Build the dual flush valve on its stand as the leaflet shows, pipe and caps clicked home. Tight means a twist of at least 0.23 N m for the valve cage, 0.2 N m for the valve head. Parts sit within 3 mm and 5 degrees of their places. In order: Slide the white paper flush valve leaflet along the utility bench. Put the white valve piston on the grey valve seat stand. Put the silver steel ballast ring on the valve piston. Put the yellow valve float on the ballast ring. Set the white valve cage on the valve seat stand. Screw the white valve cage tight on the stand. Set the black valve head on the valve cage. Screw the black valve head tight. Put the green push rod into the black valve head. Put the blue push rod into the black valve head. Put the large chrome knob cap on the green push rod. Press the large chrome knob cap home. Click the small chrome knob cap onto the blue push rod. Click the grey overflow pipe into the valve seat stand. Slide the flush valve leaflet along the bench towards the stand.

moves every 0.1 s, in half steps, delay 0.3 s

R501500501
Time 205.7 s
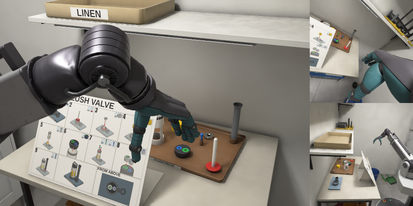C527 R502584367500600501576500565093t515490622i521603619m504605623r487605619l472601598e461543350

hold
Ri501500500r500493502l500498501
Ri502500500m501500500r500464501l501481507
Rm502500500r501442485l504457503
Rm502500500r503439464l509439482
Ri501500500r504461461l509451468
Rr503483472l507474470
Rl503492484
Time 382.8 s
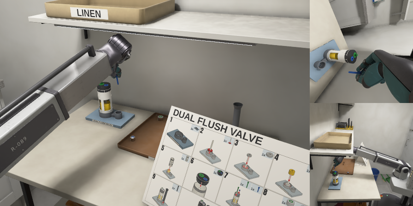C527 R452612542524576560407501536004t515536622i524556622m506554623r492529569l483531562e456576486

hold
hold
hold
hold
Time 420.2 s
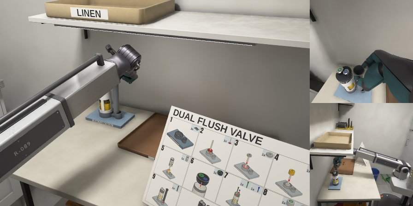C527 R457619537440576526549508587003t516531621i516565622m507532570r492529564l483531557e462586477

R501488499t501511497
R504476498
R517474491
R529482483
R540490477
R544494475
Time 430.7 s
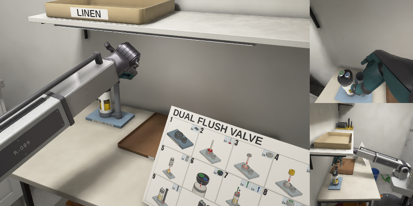C527 R456615537441575531549503587071t515498623i519597621m504571621r491532579l482532570e461584475

hold
R504498493t500502500i501498501m500498500
R508494470t500505500i500495502m500493500
R514490443t500509500i500492502m500490500
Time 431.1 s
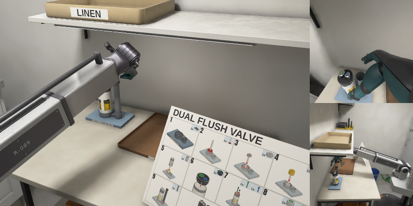C527 R456615537441575531549503587093t515490622i523604619m506605623r491532579l482532570e461584475

R521484414t500511500i500491503m500489500
R525480398t500510499i500490502m500489500
R530480390t500510500m500489500
R535480391496500499500t500510500i500492501m500489500
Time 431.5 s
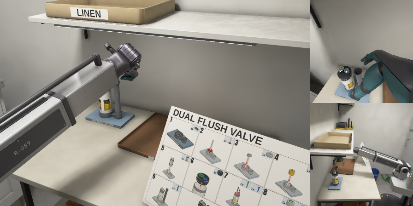C527 R459613526441575531549503587082t515499622i524596621m506595623r491532579l482532570e463582465

R540480391494500497500t500509500i500491500m500489500
R545480395491498495500t500507500i500493500m500495500
R550480397490498493500t500506500i500495500m500496500
R556480400485500492500m500499500
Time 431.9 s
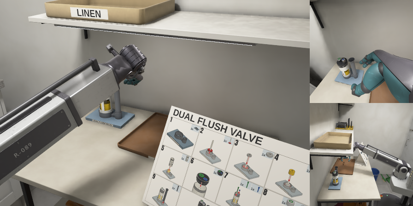C527 R466608503442576530550503587058t515511622i524585623m506581623r491532579l482532570e466578445

R562482405483500489500t500499499i500495500m500496499r500499498
R569482409480500487500t500496500i500498500m500499500r500500499
R574482413478500485500t500499500i500497500
R578484417477500484500t500502500
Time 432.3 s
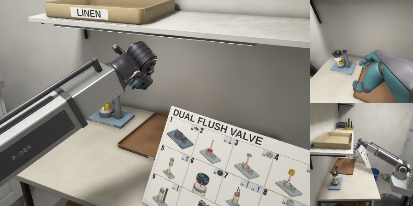C527 R477605482447582523550508586048t515516622i524580623m506577623r492531579l482532570e473572430

R583484424474500481500t500505500
R587486425472500480500i500498500m500498499
R587486428472500480500t500509499i500495500m500495499r500499496l501500497
R589486429472502480500t500499500i500500501m501500500r500499500l501500500
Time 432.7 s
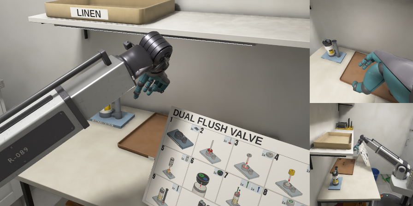C527 R493601464457590510552516584046t515516622i524577623m506577623r492532578l482532570e483563422

R589486429471502479500t500504499i500498500m500499500r500500499
R587486431471500479500t500497501i500503500m500503501r500500501
R582488434474500481500t500498500
R571490440477500484500
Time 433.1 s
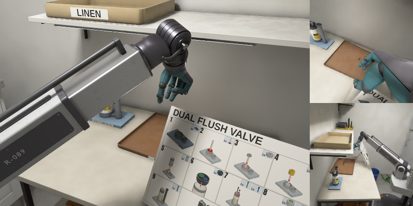C527 R511599449470595492555524580041t515520622i524575624m506575622r492531577l482532569e493555417

R553492451485500489500t500499500m500501500
R532494467493500493500
R518496484
hold
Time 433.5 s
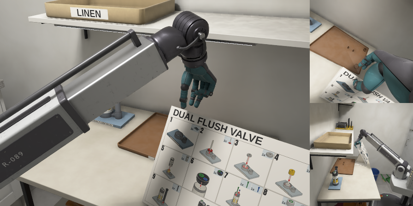C527 R525597436480596478558529576044t515518622i524577623m506577623r492531578l482532570e501551414

R503500500
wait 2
R497510497
R493522493
R491528489
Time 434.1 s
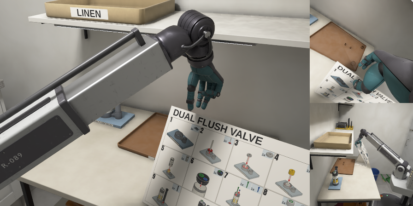C527 R528596433482596477559529575044t515518622i524577623m506577623r492531578l482532570e503550412

R492528490
R494524492
R495520493t500502500i500497500m500498500
Rt500505500i500494500m500495500
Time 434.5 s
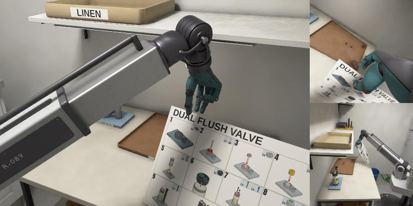C527 R526601432482596477559529575044t515518622i524577623m506577623r492531578l482532570e500555410

R499504499t500505500i500494500m500495500
R500500500t500504500i500493500m500495500
Rt500504500i500493500m500495500
Rt500504500i500493500m500495500
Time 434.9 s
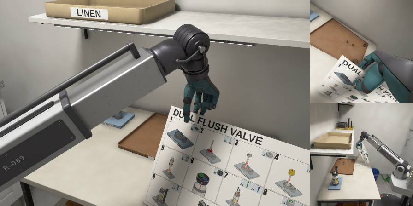C527 R525604430482596477559529575038t515521622i524573623m506574623r492531578l482532570e499557409

Rt500504500i500493499m500495500
Rt500504500i500493499m500495500
Rt500504500m500495500
Rt500505500m500495500
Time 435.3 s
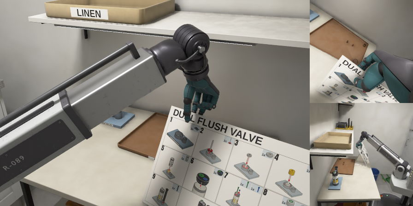C527 R525604430482596477559529575026t515526622i524565623m506568623r492531578l482532570e499557409

Rt500505500i500497500m500495500
Rt500505500i500496499m500495500
Rt500505500i500499500m500495500
Rt500505500i500501500m500495500
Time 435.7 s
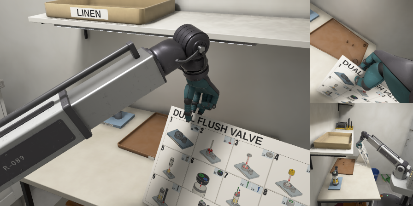C527 R525604430482596477559529575014t515531622i524559622m506561623r492531578l482532570e499557409

Rt499505500m500495500
Rt499505500
Rt500505500m500500499
Rt500502499i500499500m500498499
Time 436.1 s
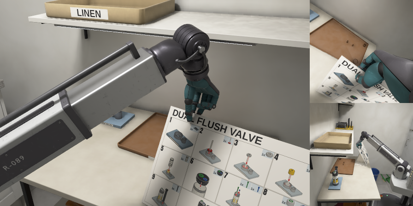C527 R525604430482596477559529575006t516536622i524558622m506556623r492531578l482532570e499557409

Rt501507497i499496499m500494498r500500498l500500499
Rt502513494i499493498m499490496r500499496l501499497
Rt502517492i498492497m499489494l502499496
Rm499489494r500499496l502499496
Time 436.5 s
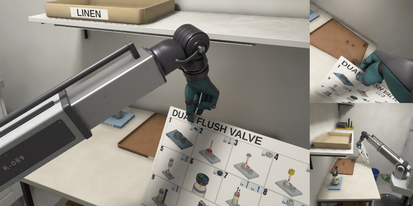C527 R525604430482596477559529575002t515540622i524557622m506555623r492531578l482532570e499557409

Ri499494498m499488494r500499496l502500496
Rr500499496l501499496
R499500501r500499496l501499496
R481500509r500499496l500500496
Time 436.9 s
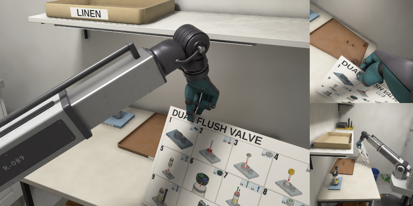C527 R525604430482596477559529575000t515541621i523555621m507554623r492530573l483531565e499557409

R460500517r500499496
R443500524r500499496
R437500524r500499496l500501498
R436500526
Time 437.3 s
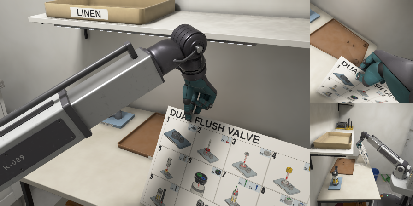C527 R521604432482596477559529576000t515541621i523554621m507554623r492529569l484530559e495557411

R438500527
R438500527t503516493r500501497
R439500526
R439500526500498503500
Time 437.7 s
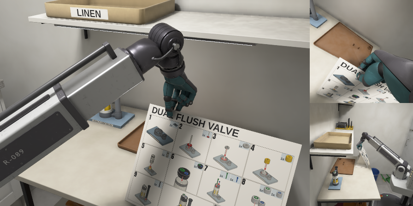C527 R507604437482596477559529576000t515541621i523554621m507554623r492528566l483531557e483558415

R439500526
R436500526
R436500526
R439500526500500500500
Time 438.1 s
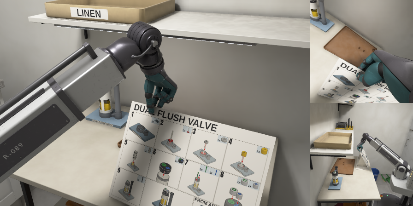C527 R494604443482595476558530576000t514541621i523554621m507554623r492529564l483531557e471559419

R439500526
R439500526t504516493i499496499m498486493
R439500526
R439500526
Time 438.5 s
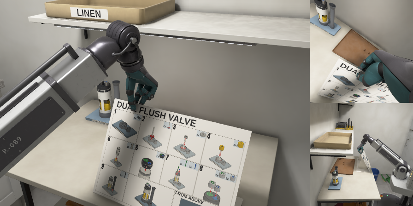C527 R480604448482595476558530576000t514541621i523554621m507555623r492529564l483531557e459559423

R436500526
R438498527
R439498526501498501500
R439500526
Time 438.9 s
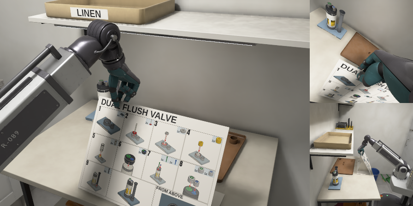C527 R466604453482595476557530576000t513540621i523553621m502554624r492529564l483531557e447560426

R440500524
R439500526
R439498526
R439498526
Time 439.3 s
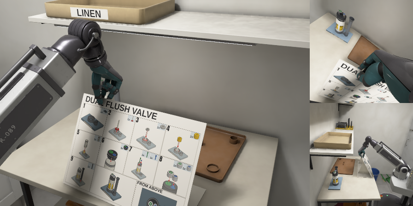C527 R453604459482596476557530577000t513540621i523553621m502554624r492529564l483531557e436560430

R439500526
R439500526
R439498526
R440498524500498500500
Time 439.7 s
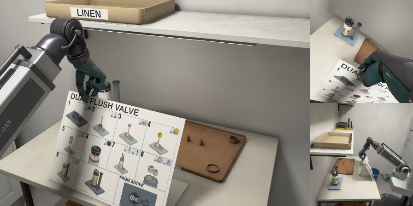C527 R439604464482596476557530577000t513540621i523553621m502554624r492529564l483531557e425560434

R440500524
R451500521
R465498514t506516493i499496498m503485492
R482498508
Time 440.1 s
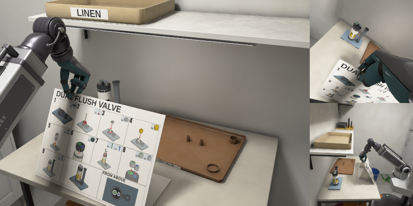C527 R426604469483596476556529578000t513540621i523553621m502554624r492529564l483531557e414560438

hold
hold
hold
hold
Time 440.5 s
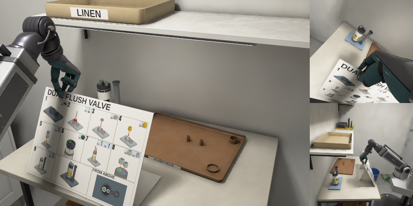C527 R421603471483596476556530578000t512540621i523553620m501554623r492529564l483531557e410560440

Ri499496499m504484491
hold
hold
Rm501486492
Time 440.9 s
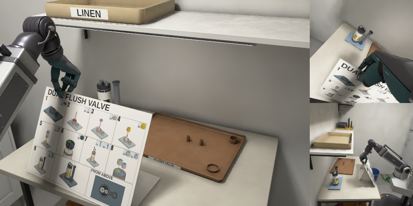C527 R421603471483596476556530578000t513540621i523553620m502554623r492529564l483531557e410560440

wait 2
Rt502509497i500498499m501492496
R506500500t501500500i500501500m501500500r500501500
Rt500499500m500501500r500501500
Rr500500499
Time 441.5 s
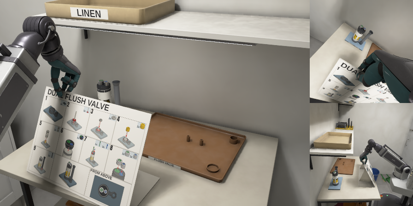C527 R421603471483596476556530578000t514540622i522554621m504554623r492529564l483531557e410560440

Rt500499499i500501500m500500499r500499500
Rt500499500m500501500
Rt500495500i500505501m500505499l500500501
Rt501492501i500510502m500511499r499500503l499501504
Rt501489500i501514501m501512499r499502507l499500506
Rt501488500i501515501m501512500r499502509l500500509
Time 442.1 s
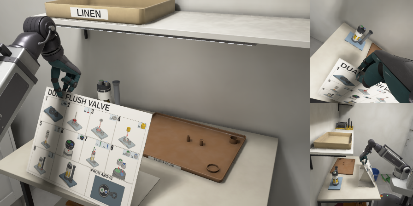C527 R421603471483596476556530577005t514537622i522557621m504558624r493528565l483531557e410560440

Rt500489500i501512500m501509500l500500506
Rt500493500m501506500r500500505l500501504
Ri500502500r500501503l500501502
Ri500499500r500501503l500501504
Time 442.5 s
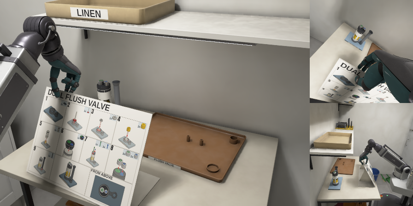C527 R421603471483596476556530577031t515526622i523572623m505571623r492530573l482531565e410560440

hold
Rl500500503
R504490504t500496500i500503500m500504500
R508474512t500493500i500507500m500507500
R515458516t500490500i500510500m500510500
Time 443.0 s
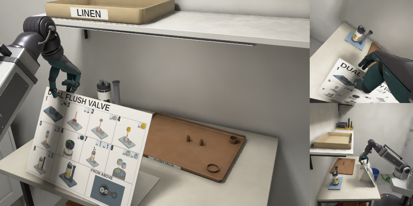C527 R421603471483596476556530577040t515521622i524575623m506575623r492531578l482532569e410560440

R523448513t500489500i500511500m500511500
R531446499t500491500i500509500m500509500
R539450481m500505500
R538460473
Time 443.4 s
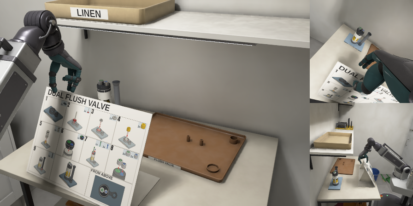C527 R423597474483596476556530577055t515513622i524583623m506583623r492531578l482532570e413553443

R530470476
R521482486
hold
hold
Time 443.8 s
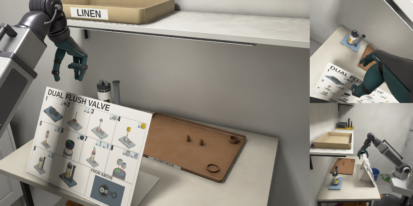C527 R429587470483596476556529577069t514506622i524590623m506590623r492531578l482532570e418546440

hold
hold
hold
hold
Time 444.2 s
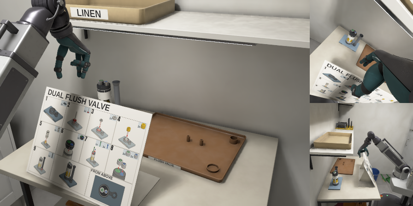C527 R431586469483596476556530577069t515506622i524590623m506590623r492531578l482532570e419545440

hold
hold
hold
hold
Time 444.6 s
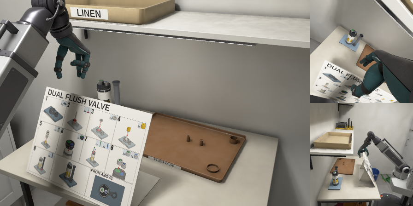C527 R431586469483596476556530577069t515506622i524590623m506590623r492531578l482532570e419545440

hold
hold
